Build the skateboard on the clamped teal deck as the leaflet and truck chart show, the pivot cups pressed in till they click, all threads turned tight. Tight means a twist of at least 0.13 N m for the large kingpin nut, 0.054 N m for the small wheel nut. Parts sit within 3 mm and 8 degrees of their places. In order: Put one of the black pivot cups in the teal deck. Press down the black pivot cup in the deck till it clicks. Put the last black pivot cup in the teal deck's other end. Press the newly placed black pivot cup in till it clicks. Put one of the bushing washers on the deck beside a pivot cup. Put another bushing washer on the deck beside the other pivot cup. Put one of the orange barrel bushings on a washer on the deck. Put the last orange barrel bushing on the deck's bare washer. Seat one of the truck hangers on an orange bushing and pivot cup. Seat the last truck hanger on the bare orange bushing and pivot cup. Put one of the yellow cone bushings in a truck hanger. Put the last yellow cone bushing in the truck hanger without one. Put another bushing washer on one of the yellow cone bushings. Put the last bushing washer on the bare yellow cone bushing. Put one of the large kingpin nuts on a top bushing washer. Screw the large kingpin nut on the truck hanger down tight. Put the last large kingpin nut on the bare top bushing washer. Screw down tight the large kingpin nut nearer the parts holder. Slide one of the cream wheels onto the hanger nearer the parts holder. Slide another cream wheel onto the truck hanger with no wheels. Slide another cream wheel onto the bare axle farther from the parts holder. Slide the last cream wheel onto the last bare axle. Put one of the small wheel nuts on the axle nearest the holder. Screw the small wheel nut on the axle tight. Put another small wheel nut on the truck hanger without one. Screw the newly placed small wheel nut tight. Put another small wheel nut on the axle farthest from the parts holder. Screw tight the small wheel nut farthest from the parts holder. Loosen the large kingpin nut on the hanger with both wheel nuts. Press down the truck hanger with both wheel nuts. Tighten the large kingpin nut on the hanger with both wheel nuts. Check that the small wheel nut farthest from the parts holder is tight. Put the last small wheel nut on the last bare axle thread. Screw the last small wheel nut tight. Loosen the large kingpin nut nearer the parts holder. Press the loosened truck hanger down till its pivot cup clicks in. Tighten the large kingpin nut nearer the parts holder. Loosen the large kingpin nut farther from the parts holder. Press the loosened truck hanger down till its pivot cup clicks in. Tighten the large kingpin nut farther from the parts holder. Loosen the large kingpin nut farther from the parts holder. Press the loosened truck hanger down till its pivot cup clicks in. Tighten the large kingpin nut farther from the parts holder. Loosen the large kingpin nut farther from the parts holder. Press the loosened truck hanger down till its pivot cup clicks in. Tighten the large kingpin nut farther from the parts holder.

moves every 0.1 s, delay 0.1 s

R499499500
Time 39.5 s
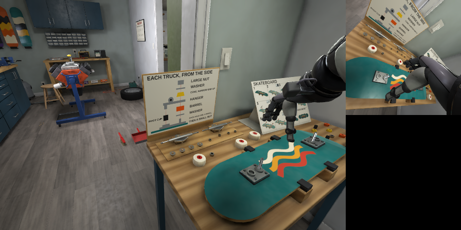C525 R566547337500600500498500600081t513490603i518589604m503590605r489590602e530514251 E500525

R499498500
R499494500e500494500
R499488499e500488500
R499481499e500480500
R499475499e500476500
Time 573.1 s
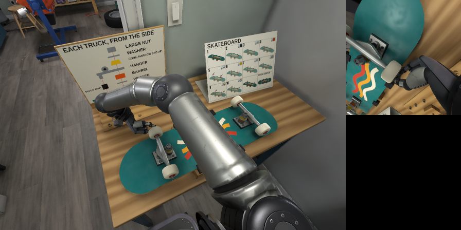C551 R480632338596528506473595488007t512525604i513551605m506538552r491536547e501561314 E475552

R503493501481501542500t500496500m500497505r501498505
R505491502477501553500m499499505r501498506e589492522
R506492502475500558500i500501500m499500505e596511518
R507493502474500560500m500500503r500500503
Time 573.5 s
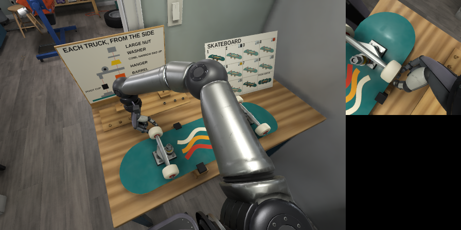C551 R480632338573568495434569470015t512520604i512558605m505536557r492534553e520556320 E475552

R507494503474501560500m500500502r500500502
R508496503474501559500m500500502
R509498504474501559500
R509501504474501560500m500500502
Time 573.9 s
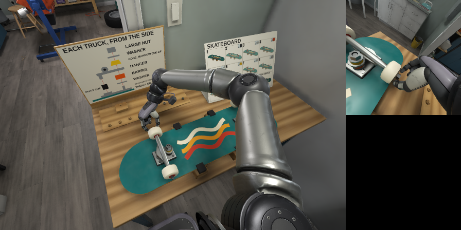C551 R480631338516594469409502458015t512520604i513558605m505536560r492534555e548566323 E475552

R509503505476501557500
R507503504483502542500
hold
hold
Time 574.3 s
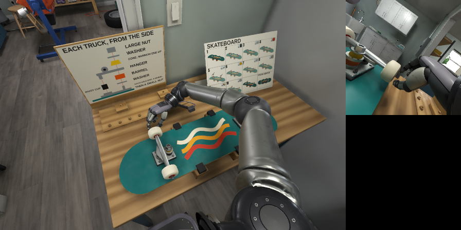C551 R481631339464577447425443466015t512520604i513558605m505536562r492534555e556583320 E475552

hold
hold
hold
R499500498t500504500i500495500
R498500497500499499500
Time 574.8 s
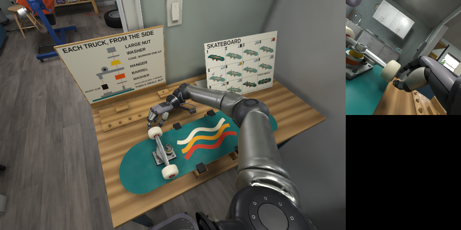C551 R482631339461575446428439468015t512520604i513558605m505536562r492534555e556585320 E475552

R498500497500499498500t500504500i500495500
R499499497501500498500t500504500i500494500
R499499498501500498500i500494500
R500499499501500498500t500503500i501494500
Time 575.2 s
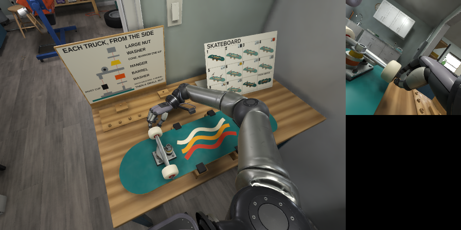C551 R481631339463576446427440467007t513525604i513552606m505536562r492534555e556585320 E475552

R499499499501500498500t500503500i501494500
R499499499502500496500t500502500i500499499
R499499497504500491500t500506498i501491497
R499499496507500483500t502514495i503485493m500500498r500500498e504486501
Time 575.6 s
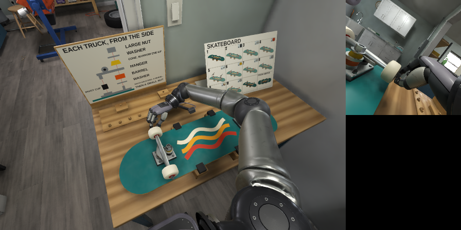C551 R481631339465577447425443466004t513526605i513549606m505536562r492534555e556584320 E475552

R497498496510500476500t502519493i504479491m500500497
R496497496512500473500r500500497
R497498497510500480500m500500497
R499498498506500489500m500500497r500500498
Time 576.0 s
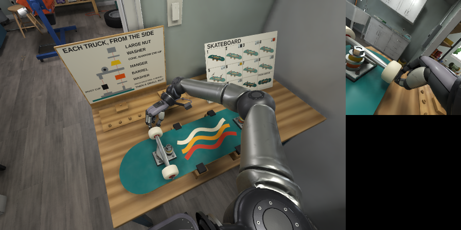C551 R481632338487589456413468461002t512527604i513547605m505536559r492534553e556578320 E475552

Rr500500498
hold
R500499498t503519493m500500497r500500498
hold
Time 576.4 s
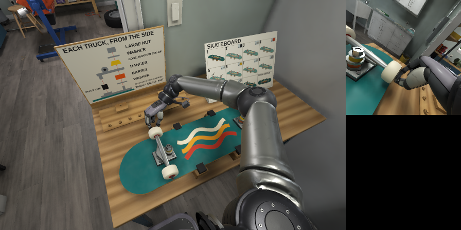C551 R481631338492591459412474461002t512527604i513547605m505536557r492534551e556575321 E475552

R500499498501500499500r500500498
R499499498503500493500
R498499497506500486500m500501499r500501498
R496499496508500480500
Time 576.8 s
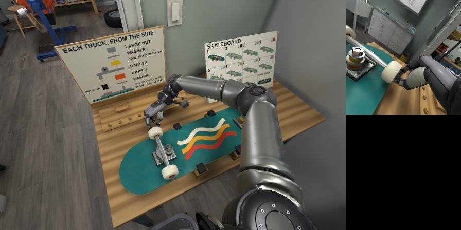C551 R481632338495592461411479460002t512528604i513547605m505537554r492534549e556575321 E475552

R496499496509500479500
R497499497507500485500
Rm500500499r500501499
hold
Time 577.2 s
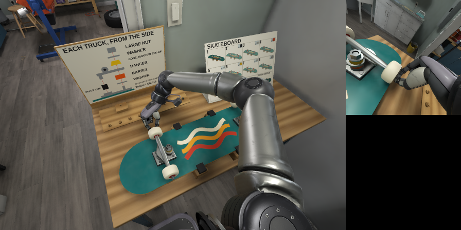C551 R481632338514594469409500459003t512527604i513547605m506538553r492535547e552569322 E475552

hold
R500499498
hold
R500499498502500496500
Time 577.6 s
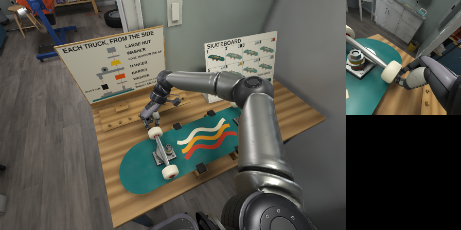C551 R481632338515594470409502459003t512527604i513547605m506537553r492536547e551568322 E475552

R498499497504500489500
R497499497507500483500
R497499497509500480500
R498499497508500482500e482487501
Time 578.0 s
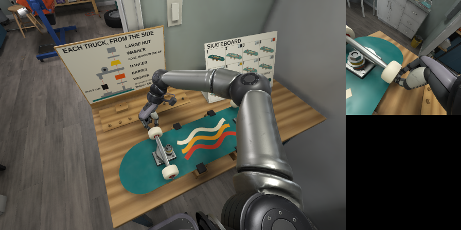C551 R481632338527593474410515460003t512527604i513547605m506537553r492536547e548565322 E475552

hold
R499499498
hold
hold
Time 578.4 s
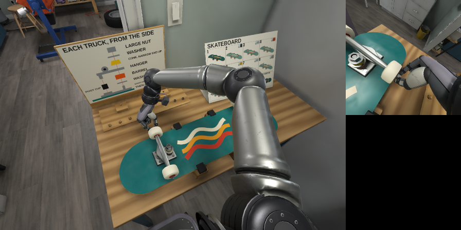C551 R481631338538590479412528461003t512527604i513547605m506537553r492536547e544562323 E475552

R498499497505499491500
R497500497509499482500
R496500496512500474500
R496501496512500473500
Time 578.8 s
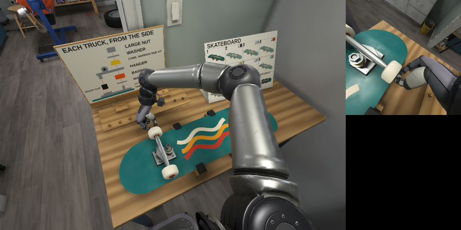C551 R480631338548586484416540462003t512527604i513547605m506537553r492536547e540560323 E475552

R497500497509500480500
hold
hold
hold
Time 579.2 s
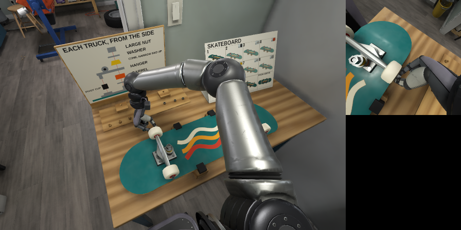C551 R480632338565575492427560467003t512527604i513547605m506537553r492536547e530556322 E475552

hold
hold
hold
hold
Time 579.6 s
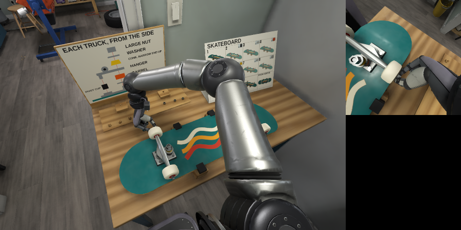C551 R480632338565575492427560467003t512527604i513547605m506537553r492536547e529556322 E475552

hold
hold
R499499498503500494500t504519493i503482492
R498500498505500488500
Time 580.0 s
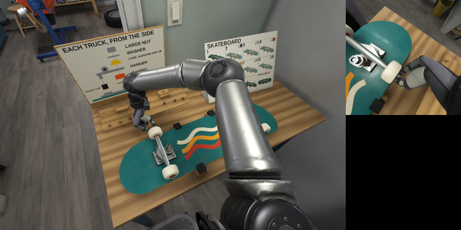C551 R480632338566575492427560467003t512527604i513547605m506537553r492536547e529556322 E475552

R498501497508500482500
R498501496508500482500
R499499496506500486500
R500499496
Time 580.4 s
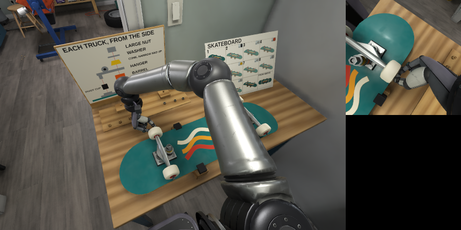C551 R480632338578563498439574473003t514527604i516547606m506537553r492536547e522555320 E475552

Re496503500
hold
hold
hold
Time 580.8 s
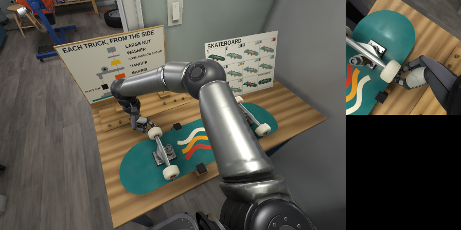C551 R480632338580560499442577474003t514527604i516548606m506537553r492536547e519555319 E475552

hold
R500499496503500493500t504519492i501481491
R500500496505500486500
R499501496508500481500
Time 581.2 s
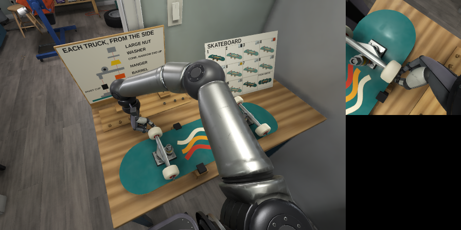C551 R480632337582557499444579476003t513527604i514547605m506537553r492536547e518555319 E475552

R498501497508500481500
R497500497506500486500
hold
Rt502511496i502487494r499501500
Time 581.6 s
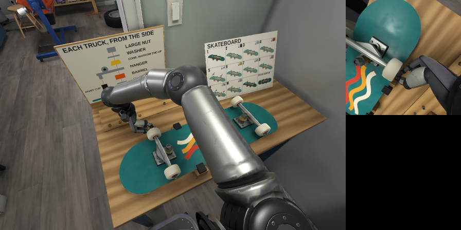C551 R481632337591540503461590482000t515532602i514545604m506537553r492536547e509557317 E475552

Rt502512496i503485494
Rt502513495i503484493
R498498498
Rt502512495
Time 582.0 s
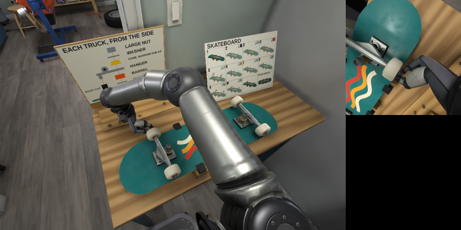C551 R480632337592539503462591483000t515533602i514545605m506537553r491537547e507558316 E475552

hold
hold
hold
R498497498499500505500t501506498i501491497
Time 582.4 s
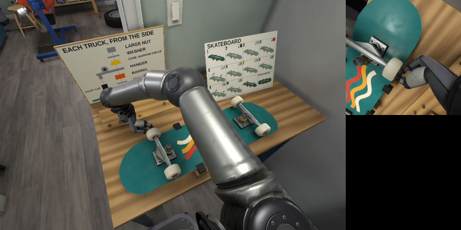C551 R480632338592539503462591483000t515533602i515545605m506537553r491537547e507558316 E475552

R497496499497500509500t500500501i500499500
R498495499495500513500t500499500i500502500
R498495500494500514500t500498500i500502500
R499496500494500513500t500497499i500502499
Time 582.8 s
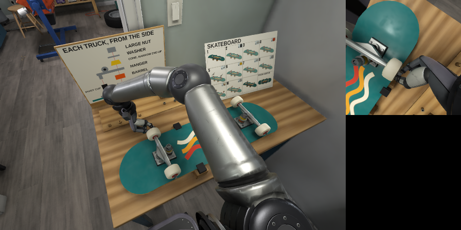C551 R480632338588548502454586479000t515531603i514549606m506537553r491537547e510556317 E475552

R499497501495500512500t500492500i500506499m500500502r500499502e520500506
Rt499492501i499507499m500499506r501498505
R500498500i499507499m500498506r501498505
Rt499496501m500499506r501498506
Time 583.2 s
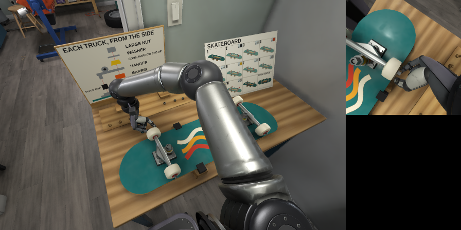C551 R480632338581558499443579475010t514524603i514556605m506537556r491535550e517556319 E475552

Rt499498501i499501500m500500505
Rr500500503
hold
Rr500500501
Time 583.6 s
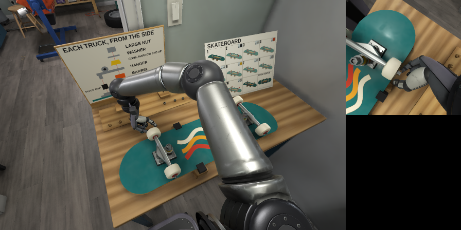C551 R480631338581559499443578475014t513521604i513559605m506536562r492534555e517556320 E475552

hold
R500500499
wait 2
R499496498490500521500t499499500
R497494497481500542500
R501492499474500559500t500499500e589525511
R505493501472500565500e588542505
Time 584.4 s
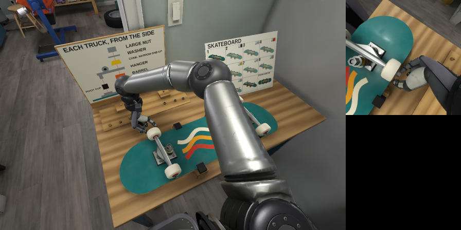C551 R479632338570572493431564468014t513521604i513558605m506536562r492534555e526556322 E475552

R508495503472501566500e579556498
R509497504473501563500
R507499504481502545500
R505499503490502526500
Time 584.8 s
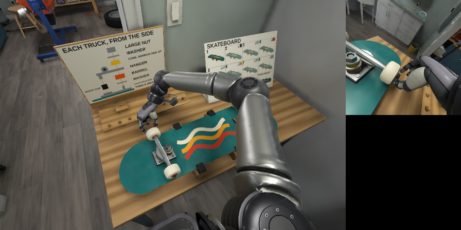C551 R478631337506593464410490458014t513520604i513558605m506536562r492534555e551572322 E475552

R501499501
hold
hold
hold
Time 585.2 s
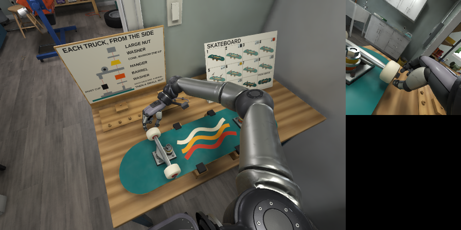C551 R479631338485589456414467461014t513520604i513558605m506536562r492534555e555578321 E475552

R500500499500500499500t500505500i500496500
R500500498501500498500
R500500498t500505500
R500500498501500498500t500504500i500496500
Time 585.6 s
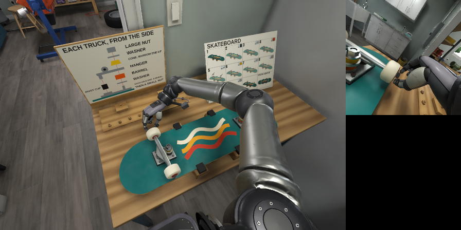C551 R479631338486589457414468461009t513524604i513555605m506536562r492534555e555578321 E475552

R500500498501500498500t500504500
R499499499501500498500t500504500i501496500
R499499499501500498500t500504500i501496500
R499499498501500497500t500499500i501496500
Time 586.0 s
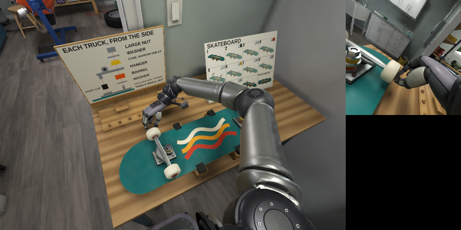C551 R479631338488590457413470461004t513528605i513552605m506536562r492534555e555577321 E475552

R499499497504500491500t500501499i500499500
R498499496507500483500t500509497i500494498m500500499
R497499496511500476500t502517495i502487495m500500498r500500498
R496499496512500473500t502521492i503482492m500500497
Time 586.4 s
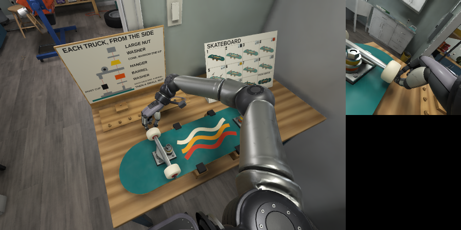C551 R479631337499592462410482460002t512529604i513551605m506536562r492534555e554574321 E475552

R497499497509500479500r500500497
R498499498m500500497
Rt504520492r500500498
Rt504516494i503486495m500500497r500500498
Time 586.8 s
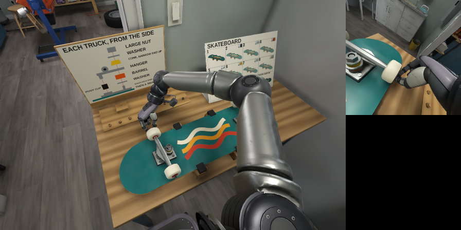C551 R479632337519594471409506459000t512530604i513549605m506536559r492534552e549567322 E475552

Rt503510497i501491497r500500498
Rt503507498i501493498m500500497r500500498
Rr500500498
Rm500500498r500500498
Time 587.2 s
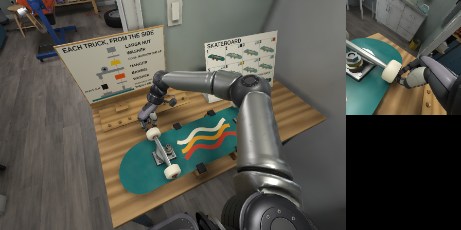C551 R479632337519594471409506459001t512530604i513550605m506536556r492534550e549567322 E475552

R498496498m500501498r500501498
R498495498
hold
Rt503510497i501491497r499501499
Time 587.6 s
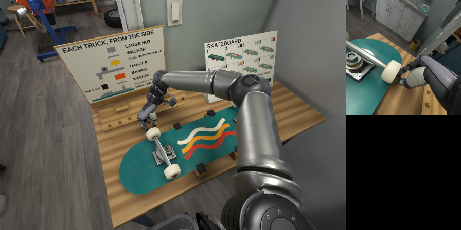C551 R479631337519594471409506459003t512529604i513550605m506537553r492535548e549567322 E475552

Rt504513496i502489496
Rt504515495i502487496
Rt504517494i502486495r500501500
Rt503515495i502488495
R499496499499500504500t501506498i501496498
R499495500497500508500t500499500i500501500r500499500
R500495501495500512500t500498500i499503500r500499500
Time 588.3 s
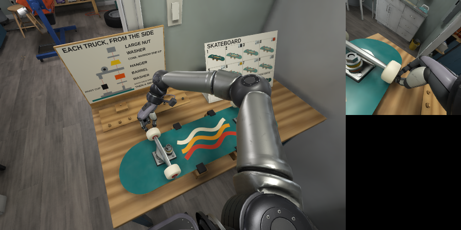C551 R479631337519594471409505459003t512528605i513550605m506537553r491536547e549567322 E475552

R501497501495500513500t501498500i500504500
R501500501495500513500t501497499i500505500
R501501502495500512500t501495499i500505500m500499504r500499503
Rt501495499m500500505r500499504
